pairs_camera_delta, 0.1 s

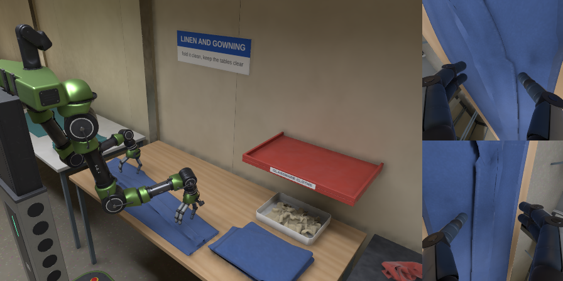R -127 390 1578, -25 96 15, -56 -2 -83, 89, tips 0 -53 146, 12 52 147, -12 52 147. L -516 191 1994, -25 95 15, 87 16 47, 89, tips 0 54 146, 12 -52 147, -12 -52 146. Base. Camera 1107, 1 -90 -43

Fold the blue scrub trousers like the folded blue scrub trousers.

R: position x=+4 y=+23 z=+19 rotation rx=-0.2 ry=-0.6 rz=+0.6 thumb thumb_x=+0 thumb_y=+0 thumb_z=+0 index index_x=+0 index_y=+0 index_z=+0 middle middle_x=+0 middle_y=+0 middle_z=+0 | L: position x=+7 y=+25 z=+15 rotation rx=-0.9 ry=+0.5 rz=+0.5 grip=+1 thumb thumb_x=+0 thumb_y=+0 thumb_z=+0 index index_x=+0 index_y=+0 index_z=+0 middle middle_x=+0 middle_y=+0 middle_z=+0 | base forward=+0 left=+0 turn_left=+0.0
